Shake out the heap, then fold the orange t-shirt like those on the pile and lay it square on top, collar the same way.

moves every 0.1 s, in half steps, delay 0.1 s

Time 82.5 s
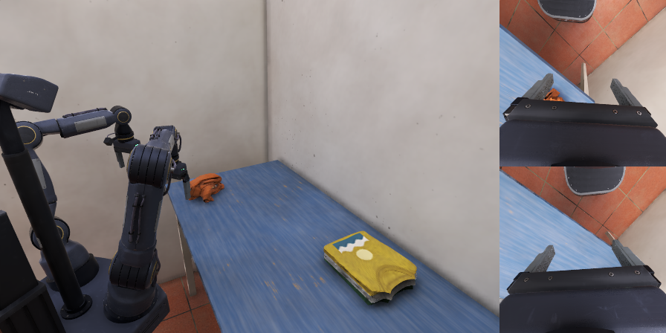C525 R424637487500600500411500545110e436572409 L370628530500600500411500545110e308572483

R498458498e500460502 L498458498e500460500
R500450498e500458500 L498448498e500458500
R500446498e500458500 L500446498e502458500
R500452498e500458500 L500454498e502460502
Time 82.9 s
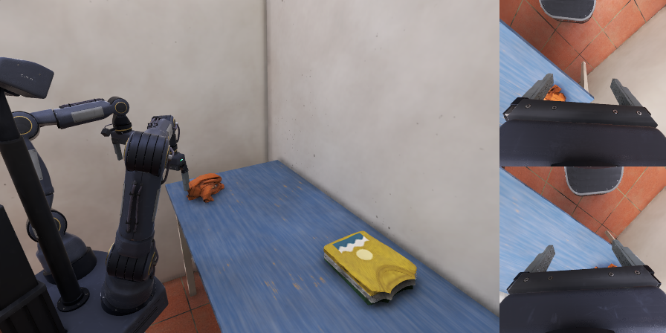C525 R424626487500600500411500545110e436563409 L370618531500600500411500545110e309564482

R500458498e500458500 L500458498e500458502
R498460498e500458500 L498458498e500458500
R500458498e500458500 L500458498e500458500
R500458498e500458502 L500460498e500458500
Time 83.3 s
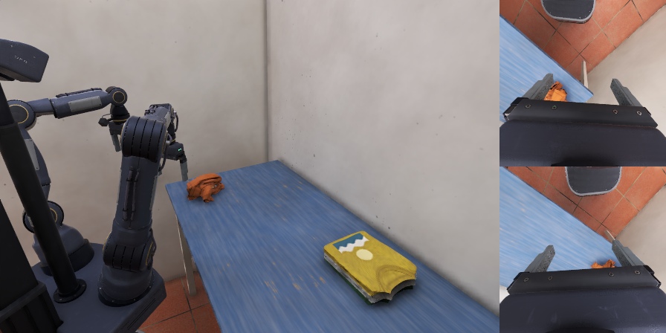C525 R424617487500600500411500545110e436554409 L370608531500600500411500545110e309554482

R500458498e500458502 L500460498e500458500
R498456498e500458500 L500456498e500458500
R498456498e500458500 L498454498e500458500
R500458498e500458500 L498456498e500460500
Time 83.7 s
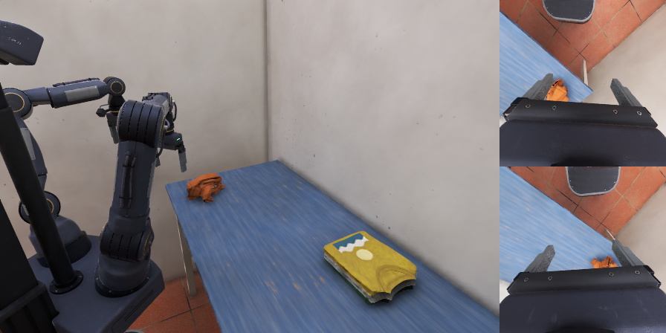C525 R424608487500600500411500545110e436545409 L370600531500600500411500545110e309546482

R500458498e500458500 L500456498e500458500
R500458498e500458500 L500460498e500458500
R500458498e500458500 L500460498e500458500
R500456498e500458500 L499456496e500458500
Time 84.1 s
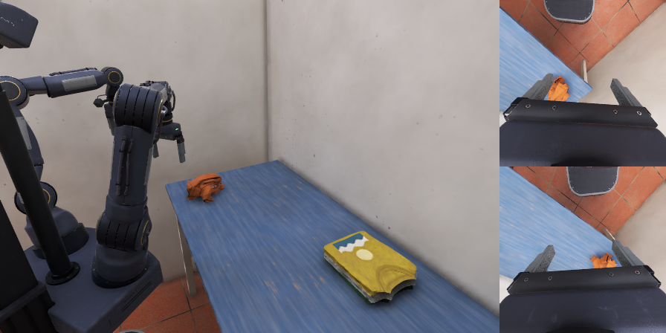C525 R424598487500600500411500545110e436536409 L370590531500600500411500545110e309537482

R498458498e500458500 L499456496e500458500
R498460498e500458502 L498460498e500458500
R500466498e500458502 L498466498e500458500
R500474498e500462502 L500474498e500464502
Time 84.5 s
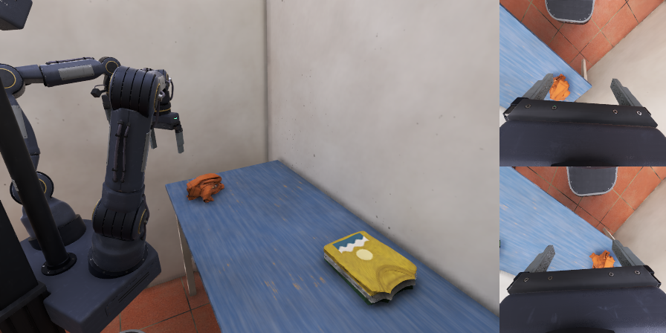C525 R424591487500600500411500545110e436527409 L370582530500600500411500545110e309527482

R500486498e500478500 L500484498e500478502
hold
hold
hold
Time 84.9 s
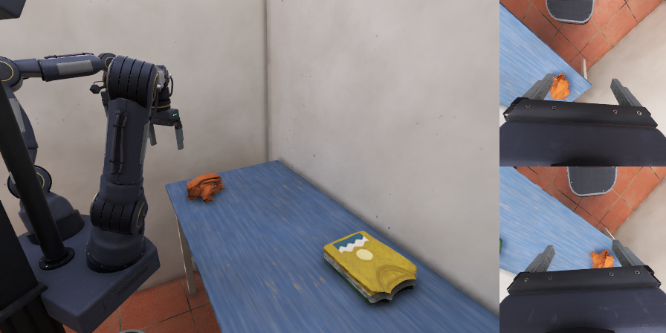C525 R424590487500600500411500545110e436524410 L370581531500600500411500545110e308525483

hold
hold
B501501497
B502503489
B505506477
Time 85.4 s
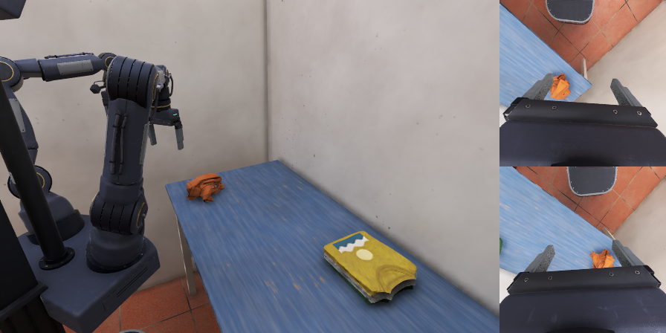C525 R425589486500600500412500547110e435524409 L372581531500600500412500547110e309525484

B508510464
B510513453
B512516444
B514518436
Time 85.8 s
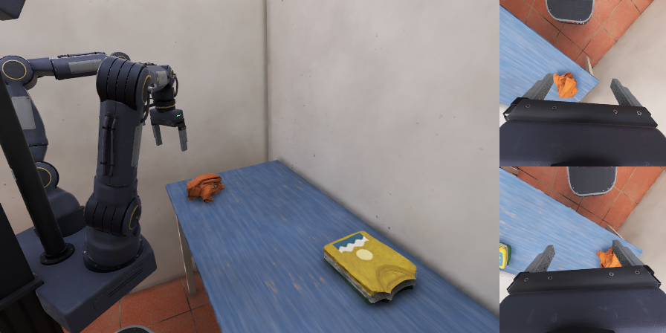C525 R431589483500600500418500558110e430524405 L383581534500600500418500558110e315525496

B516519430
B518520424
B517521424
B517521422
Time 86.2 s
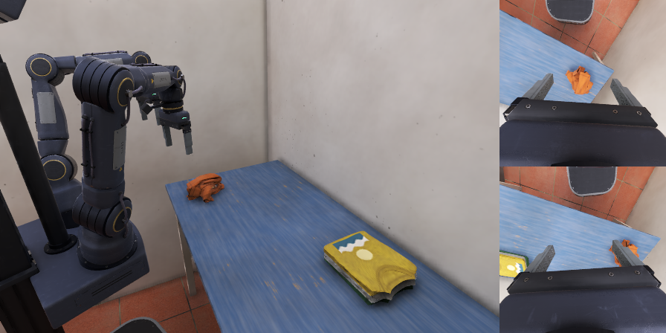C525 R439590476500600500433500574110e422524400 L404581537500600500433500574110e329525514

B517521423
R498498498 B516519430
B515518435
B513516442
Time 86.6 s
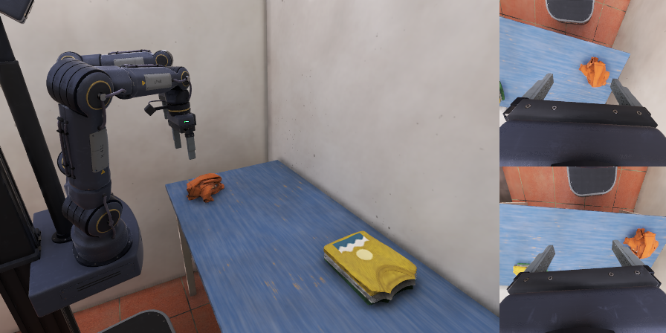C525 R445589468500600500450500587110e412524397 L424581534500600500450500587110e346525528

B510513453
B508510464
B505507476
B502503488
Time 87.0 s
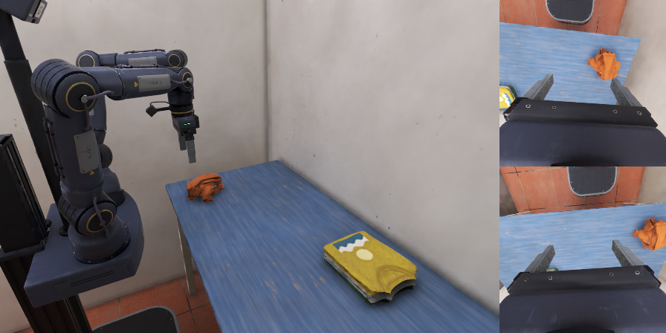C525 R447589463500600500460500592110e406524396 L434581531500600500460500592110e356525534

hold
hold
hold
hold
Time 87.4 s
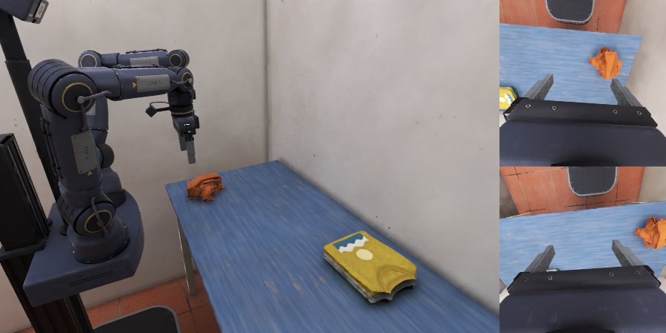C525 R447589462500600500461500592110e406524396 L434581531500600500461500592110e356525534

L495516507
L492536515
L490556526
L487572532
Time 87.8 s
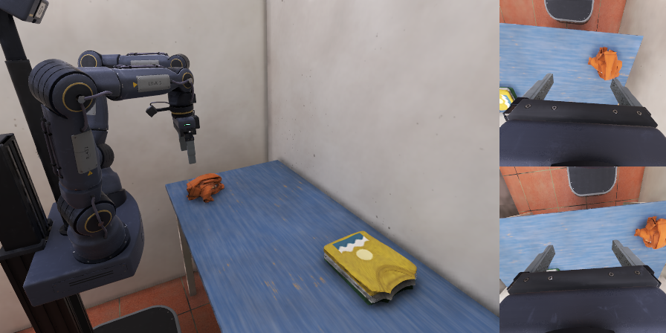C525 R447589462500600500461500592110e406524396 L433588534500600500461500592110e355525535

L485580535
L486582537
L488580536
L487580534
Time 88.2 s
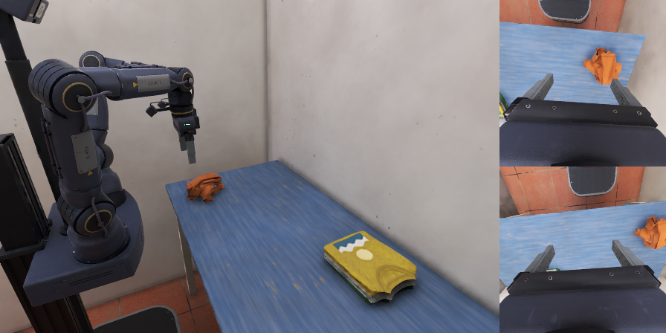C525 R447589462500600500461500592110e406524396 L431605542500600500461500592110e356526537

L486582537
L486580537
L488580536500498500500
L487580534
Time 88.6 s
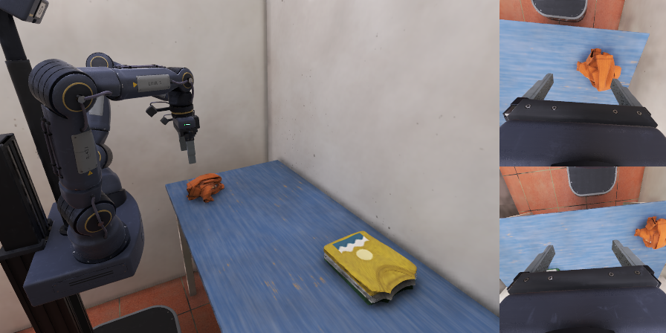C525 R447589462500600500461500592110e406524396 L429623550500600500461500592110e361528540

L487580534
L487578534
L490560528
L491544518
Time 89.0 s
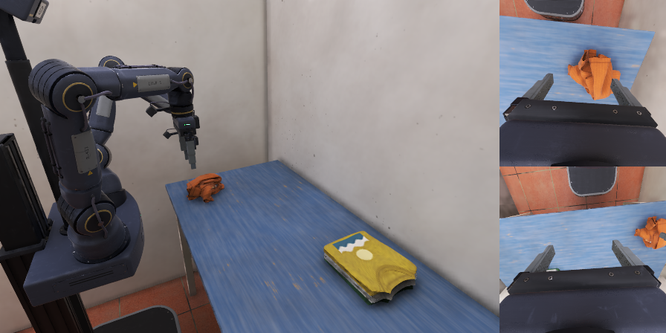C525 R447589462500600500461500592110e406524396 L426640557500600500460500592110e368531544

L495522509
hold
hold
hold
L498498498
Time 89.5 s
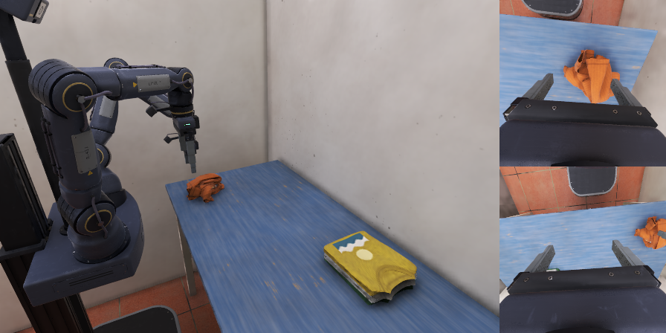C525 R447589462500600500461500592110e406524396 L426643558500600500460500592110e369532545

hold
L497496496
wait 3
L501500496500492500473
L507500493500482500500
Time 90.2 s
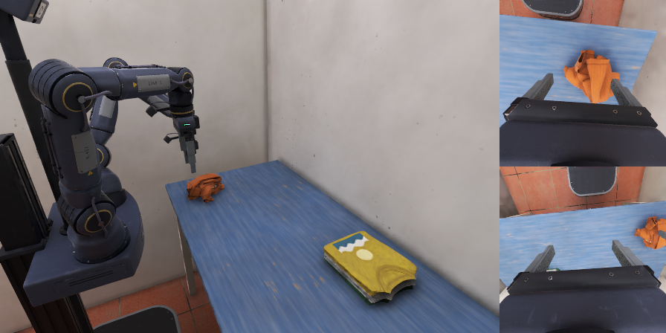C525 R447589462500600500461500592110e406524396 L426642558500600500460500592110e369532545

L515502490500472500500
L518504489500466500500
L518508487500462500500
L516512487500462500500
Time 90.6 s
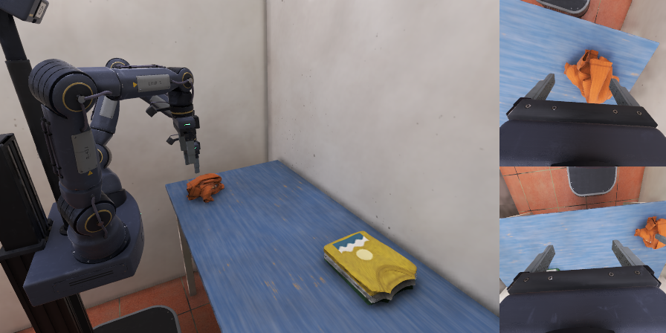C525 R447589462500600500461500592110e406524396 L429643556500600500441500581090e373533543

L517514489502462500500
L517516491502462498500
L517520489500462498500
L513522492500462500500
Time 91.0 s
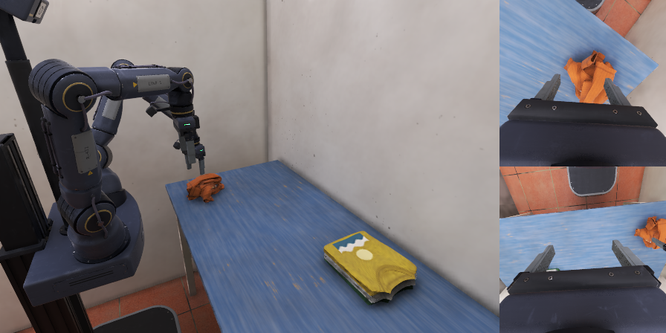C525 R447589462500600500461500592110e406524396 L433647554500600500420500560083e379534542

L513526492500462500500
L513528492500460500500
L513528492500462500500
L513530494500462500500
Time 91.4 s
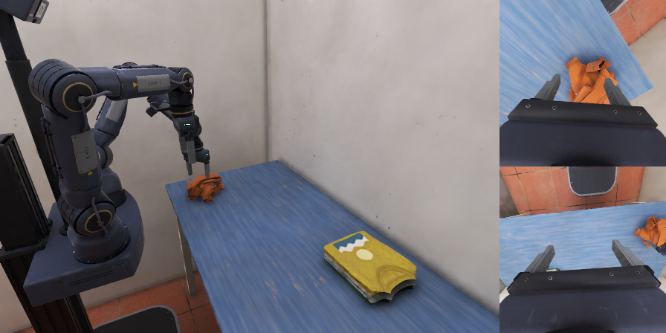C525 R447589462500600500461500592110e406524396 L436653552500600500406500535083e386537540

L511534494502462498500
L511536494502462500500
L509538494500462500500
L510540496500464500500
